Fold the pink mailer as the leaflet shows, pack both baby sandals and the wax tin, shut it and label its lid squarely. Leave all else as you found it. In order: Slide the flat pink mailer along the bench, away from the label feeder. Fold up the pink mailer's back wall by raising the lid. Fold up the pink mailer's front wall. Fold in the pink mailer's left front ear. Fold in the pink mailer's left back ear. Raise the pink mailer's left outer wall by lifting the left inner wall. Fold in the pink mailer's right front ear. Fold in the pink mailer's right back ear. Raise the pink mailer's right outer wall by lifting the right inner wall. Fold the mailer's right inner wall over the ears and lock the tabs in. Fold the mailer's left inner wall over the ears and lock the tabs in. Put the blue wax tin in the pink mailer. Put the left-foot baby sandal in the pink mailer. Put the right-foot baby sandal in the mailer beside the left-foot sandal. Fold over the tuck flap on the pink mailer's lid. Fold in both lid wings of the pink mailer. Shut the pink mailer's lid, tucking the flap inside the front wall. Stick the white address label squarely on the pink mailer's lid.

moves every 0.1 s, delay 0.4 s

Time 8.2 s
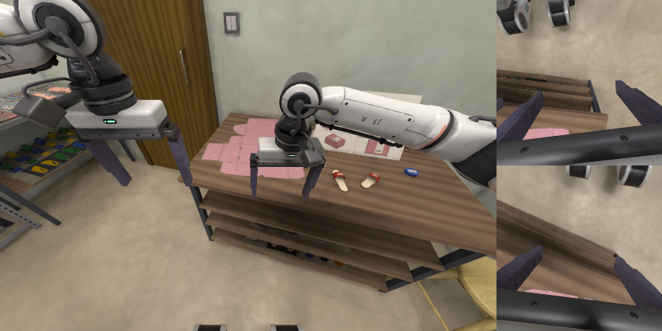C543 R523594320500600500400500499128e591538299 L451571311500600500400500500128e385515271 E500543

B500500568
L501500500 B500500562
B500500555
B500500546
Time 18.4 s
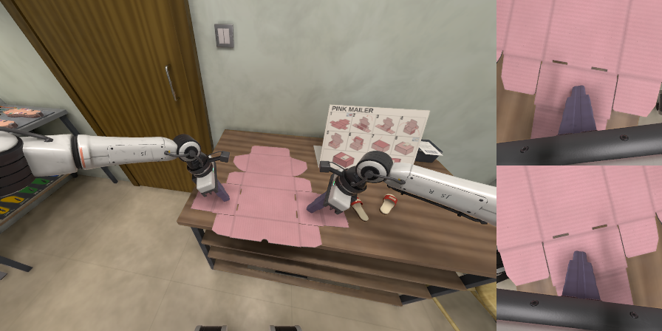C543 R556631330473595518549498587000e627555266 L480631342531595508518502402000e405540293 E500543

L498509492498501501500
R500509493
hold
R500507495 L499506495
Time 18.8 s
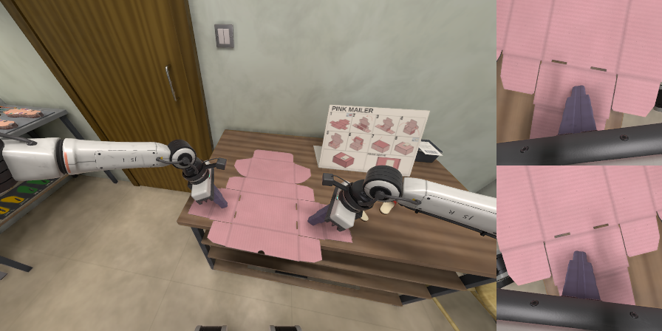C542 R554631321474595519553498585000e630555261 L479631336531595506514502401000e402539291 E500543

R500497496498499500500 L499495492498499501500
R502485500499498502500 L503482487498497501500
R507475516505497510500 L517479477
R512475528510497519500 L531487464500499500500
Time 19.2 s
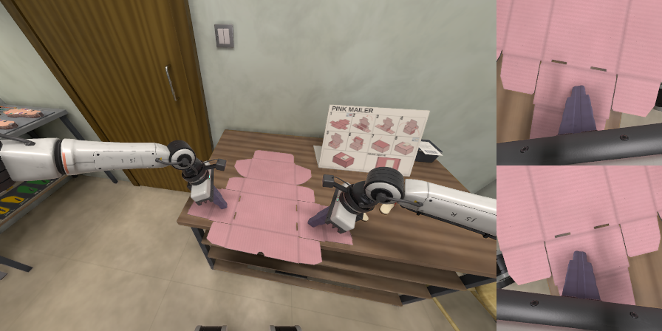C543 R554631320474595518553499585000e630555261 L479631336531595506514502401000e402539291 E500543

R515483533513498524500 L534495462
R517490534514499525500 L531498465e518491509
R518493534515500525500e503512483 L529499467
R519493534515500525500e497526490 L530500467
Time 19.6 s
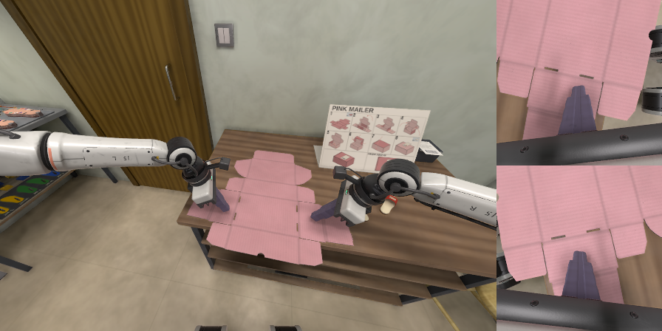C543 R557622325459588522549501587000e633551254 L486624325530595506517500401000e402534291 E500543

R518493534515499525500e490538499 L530500466
R518492533515499525500e483544506 L528501469
R519492530515500524500 L524504474
R518493526513500522500 L518510479
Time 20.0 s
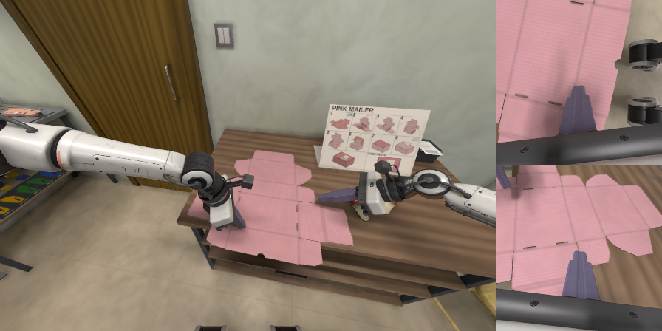C543 R565618341430560538548502587000e635557246 L500624310530595506517501401000e411531295 E500543

R513495520510500516500 L509518489
R508496514507500510500 L502522496
L500520500
R501500501500501501500 L500517502
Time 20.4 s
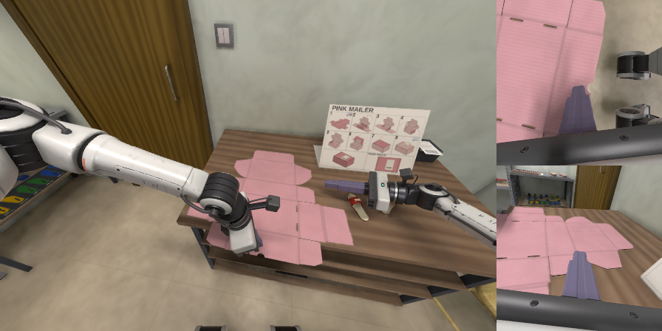C543 R573615354414521546547501588000e625575253 L511625298530595506517501401000e421533299 E500543

L500517503
R500501501500500500500 L500515502
L500509501
hold
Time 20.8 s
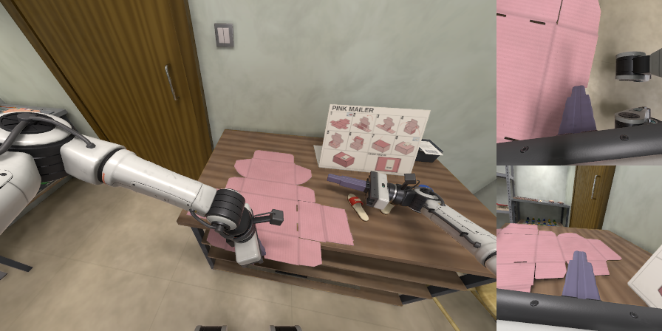C543 R575614357412510547547500588000e620579257 L512634297530595506517500401000e423539300 E500543

hold
hold
hold
R498500500
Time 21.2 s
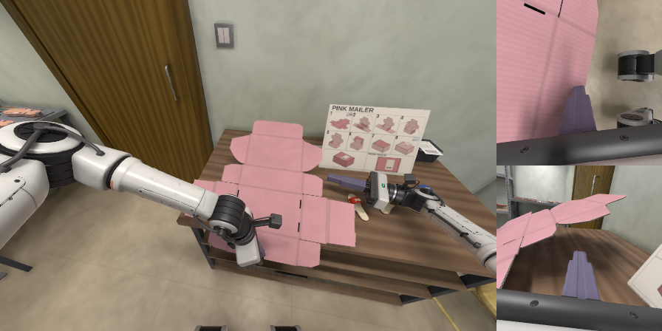C543 R575614357412510547547500588000e620579258 L512638298530595505517500401000e424541300 E500543

R487500503500499500500
R473501507500497500500
R459501511500496500500
R450500512500495500500
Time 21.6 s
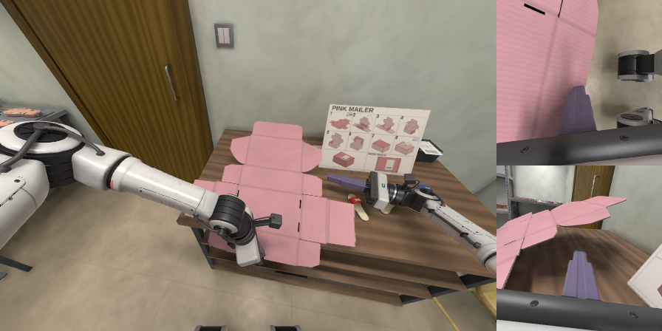C543 R575614357412510547547500588000e620579257 L512638298530595505517500401000e424541300 E500543

R448499513500495500500
R451501512500495499500 L500500501
R462501509500496499500 L500494501
R475500506500497500500 L499486501500499498515
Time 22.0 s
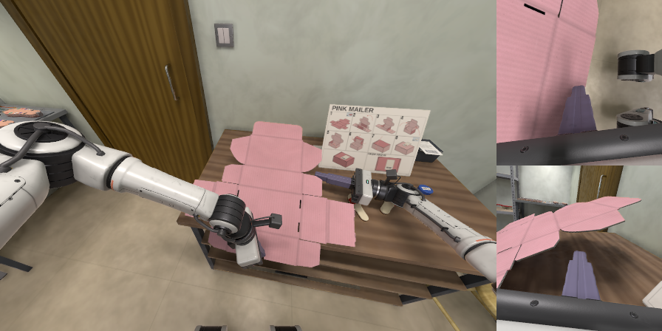C543 R558614361409510541542500591000e614582263 L512638298530595505517500401000e424541300 E500543

R488500503 L497478505501500494500
L495474507502501489500e467488490
L491471515503501480500
L489471522503502473500
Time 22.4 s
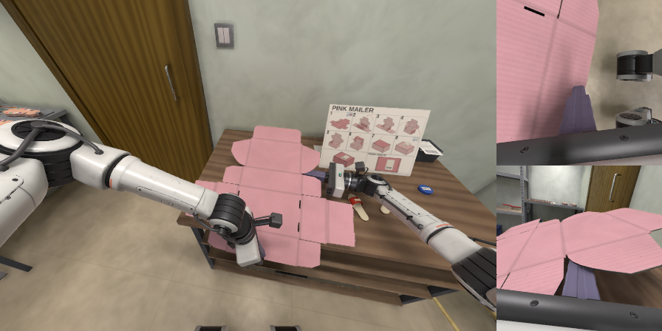C543 R541614365407510535536500593000e606584270 L511635298531595505518500402000e422540299 E500543

L490480523503501476500
L493491521503500481500e472504481
L495496519503501484500e481508485
L495495520503501484500e480526481
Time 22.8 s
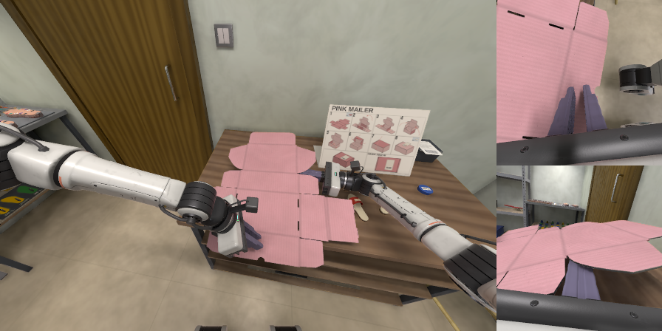C543 R540614366407510535535500594000e606584271 L508622304556582508515499401015e401538290 E500543

R499499500 L494495520502500484500e479544474
L493496521503500484500
L493495520503501483500
L493495519503501483500
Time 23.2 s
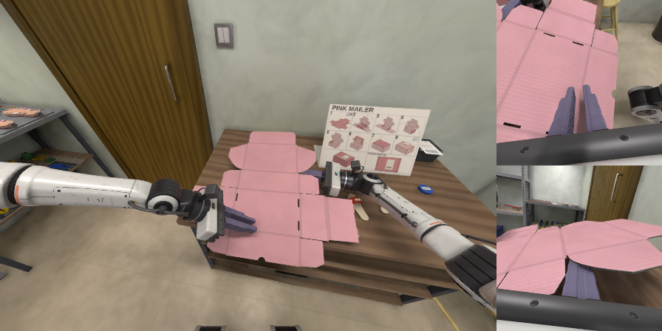C543 R540614366407510535535500594000e606584270 L505619313576564511515499401015e390544282 E500543

L494495517503500485500
L496495512502500489500
L498497506502500494500
hold
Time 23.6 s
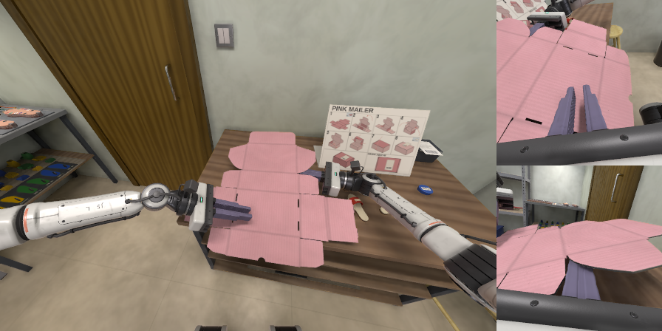C543 R540614366407510535535500594000e606584271 L502617322590543512514499401015e385566269 E500543

L501500500500500500500
hold
hold
R500500498 L498513499500498500500
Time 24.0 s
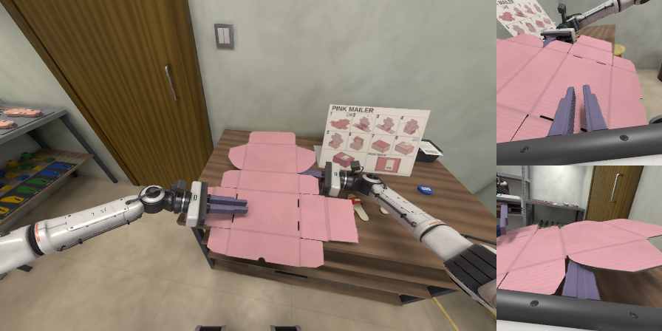C543 R540614366407510535535500594000e606584271 L500616326594532513514500401015e386573265 E500543

R499500495 L496526498500496500500
R499500494 L496529498
R499499495 L497527500
R500499496 L498528500500499501500
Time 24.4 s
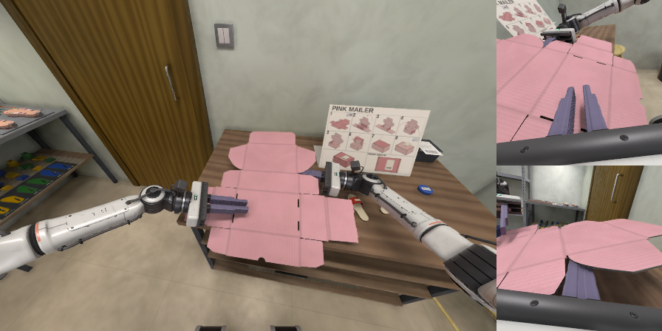C543 R540614365407510535535500594000e606584270 L500618326593533514515500401015e386574265 E500543

R499499497 L499530498
L499528497
L499522497
R499500500499500500500
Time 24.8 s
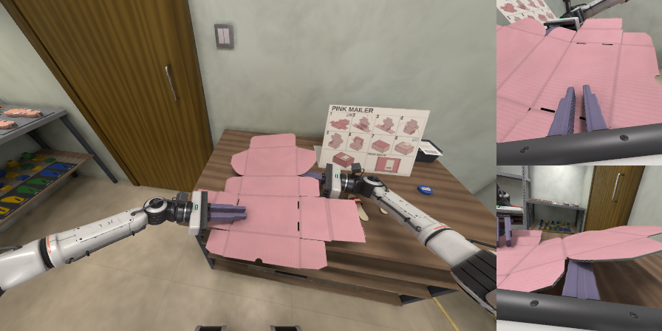C543 R540615363407511535535500594000e608585268 L499627326594530517518501402015e389581262 E500543

hold
hold
R498496489499494499500
R497492477499488498500
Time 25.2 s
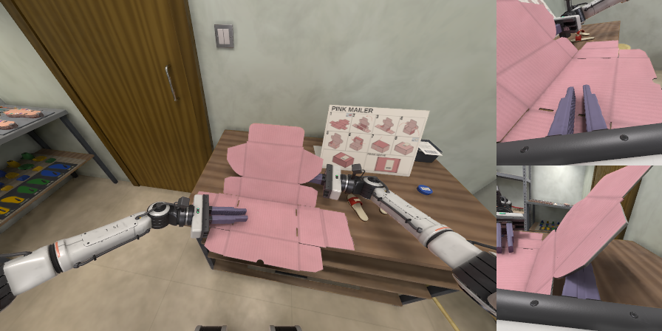C543 R540614363407510535535500594000e608585268 L500629326594528517518501402015e390583261 E500543

R497489473499487497500
R496487472499488497500
R495488471500490497500
R495492471499493497500e518489488
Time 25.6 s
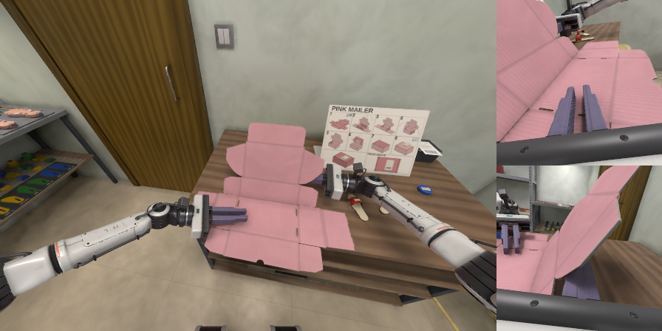C543 R539612358404511527527500596000e609583268 L500629326594528518518501402015e390583261 E500543

R495497472499496497500
R495499472499498496500
R495504472499501496500
R496507473499503496500
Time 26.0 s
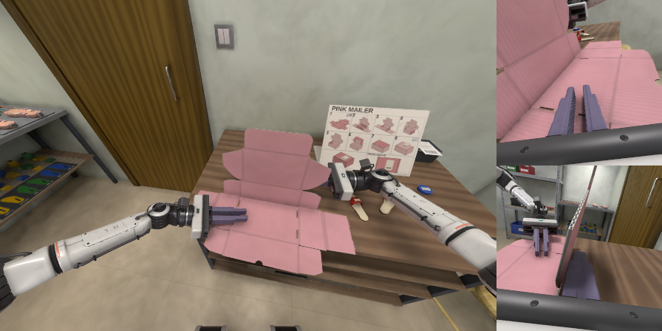C543 R537607345402516512513500599000e616578265 L500629326594528517518501402015e390583261 E500543

R496512474499504495500
R496515475499504495500
R497516479499503495500
R498513484499502496500
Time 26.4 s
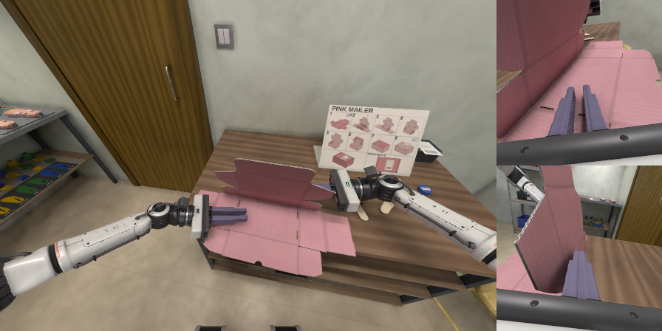C542 R535608332403522514514500599000e624575255 L500629326594528517518501402015e390583261 E500543

R499508491499501498500
hold
hold
hold
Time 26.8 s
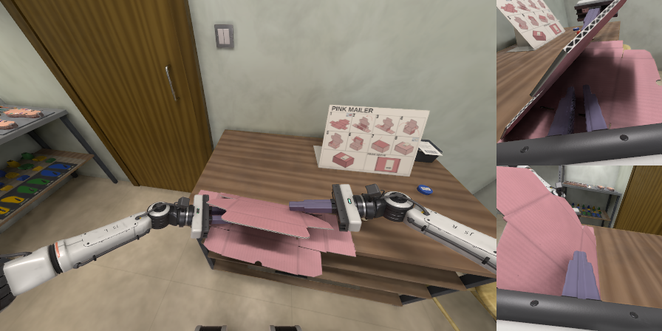C542 R533613323406529519520499598000e629571247 L500629326594528517518501402015e390583261 E500543

hold
R501502502499499500500
R502496511499497502500
R505490522500496504500
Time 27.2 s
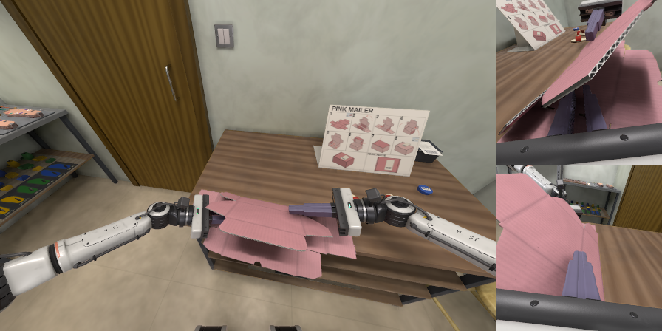C543 R533614322406530520520499598000e630571246 L500629326594528518518501402015e390583261 E500543

R507486534501495506500
R507485539501495507500
R506490538501497506500
R507498535501501505500
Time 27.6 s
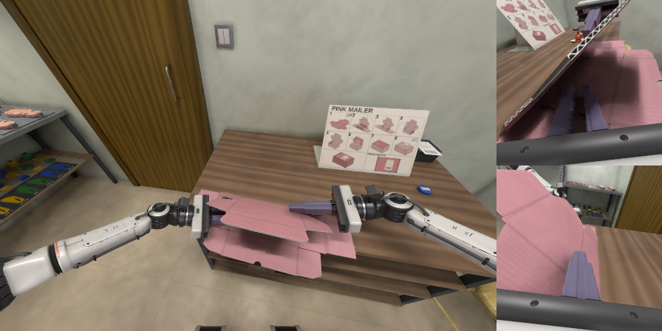C542 R534611327405526516517500599000e627573250 L500629326594528518518501402015e390583261 E500543

R514508539501506504500
R524515541500511503500
R538513528500513502500
R550508511500513500500
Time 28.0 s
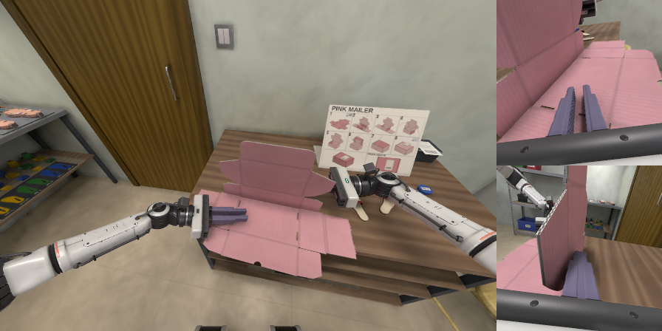C543 R537607343402517512512500599000e618578263 L500629326594528518518501402015e390583261 E500543

R557505498500512499500e524491475
R554501489499510498500
R543496475496505490500
R529491461493501482500
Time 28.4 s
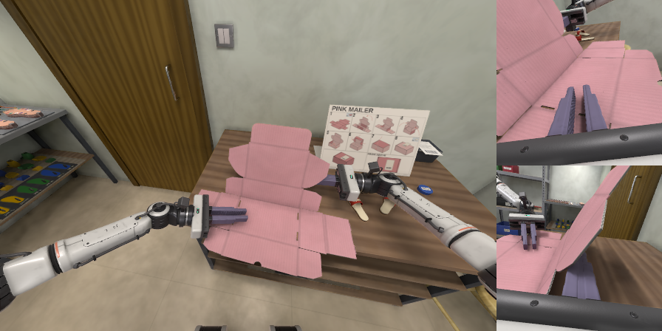C543 R553611354405514529529500596000e616580263 L500629326594528518518501402015e390583261 E500543

R517489454491498478500
R509489455491497478500
R506491465492497482500
R504494477494497488500
